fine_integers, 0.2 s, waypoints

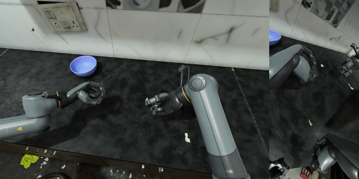R 486 -137 121, -26 96 -11, 11 -8 -99, 0, tips 17 39 108, 24 51 109, 6 44 69, -13 41 62. L 493 31 131, -4 -90 -43, -100 3 3, 0, tips 17 -40 108, 24 -51 109, 6 -44 69, -13 -41 61. Camera 211 -139 584, 60 9 -80, 14 -99 -1
48580,-13717,12093,-16529,-2912,1301,0,1668,3949,10782,2425,5064,10877,560,4385,6917,-1330,4121,6153,49330,3078,13149,15173,-15257,9176,0,1674,-3963,10751,2426,-5073,10882,560,-4385,6853,-1330,-4109,6136

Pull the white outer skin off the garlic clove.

48596,-13728,12080,-16528,-2896,1304,0,1804,4170,10699,2431,4927,10766,560,4385,6993,-1315,4123,6229,49346,3059,13132,15167,-15244,9174,0,1674,-3663,11151,2426,-5673,11582,560,-4383,6925,-1317,-4119,6137
